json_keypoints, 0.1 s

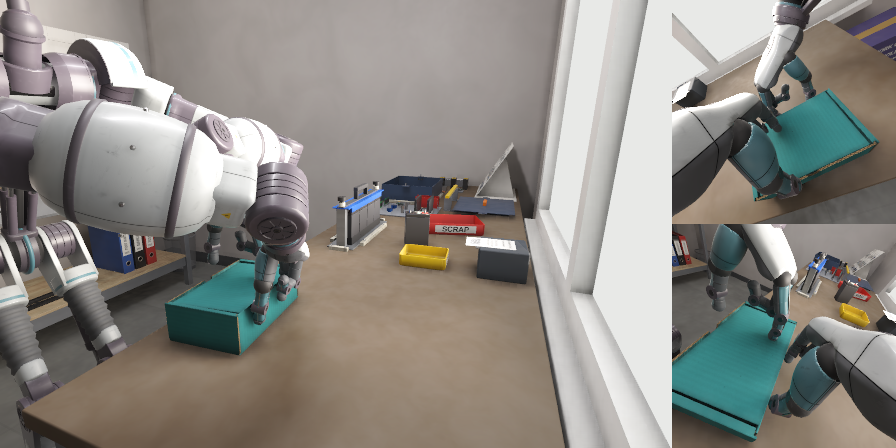R 719 63 55, -25 -6 -97, -23 97 0, 42, tips 21 15 153, 21 101 155, 8 54 93. L 603 92 98, -13 -14 -98, -97 -20 15, 59, tips 22 -7 153, 22 -119 154, 9 -54 92. Base. Camera 1136 -409 364, -50 83 -26, 86 52 0
{"right": {"points": [749.1, 69.4, 170.7, 726.3, 32.5, 54.7, 712.2, 92.6, 54.7], "thumb": [21.3, 15.5, 153.0], "index": [21.5, 100.9, 154.5], "middle": [8.4, 54.3, 93.1]}, "left": {"points": [618.6, 108.0, 216.3, 565.1, 83.6, 104.6, 641.3, 99.7, 92.4], "thumb": [21.6, -7.2, 153.1], "index": [21.8, -118.7, 153.9], "middle": [8.8, -54.0, 92.4]}, "base": [0.0, 0.0, 0.000]}

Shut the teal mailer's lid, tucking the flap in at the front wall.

{"right": {"points": [749.5, 69.4, 170.1, 726.6, 32.5, 54.1, 712.6, 92.4, 54.1], "thumb": [21.4, 15.4, 153.0], "index": [21.4, 100.2, 154.5], "middle": [8.3, 54.3, 93.4]}, "left": {"points": [621.3, 109.1, 211.2, 564.9, 84.3, 100.8, 641.8, 100.6, 86.7], "thumb": [21.7, -7.2, 153.1], "index": [20.7, -120.1, 153.5], "middle": [8.8, -53.4, 92.2]}, "base": [-0.2, -0.1, 0.000]}
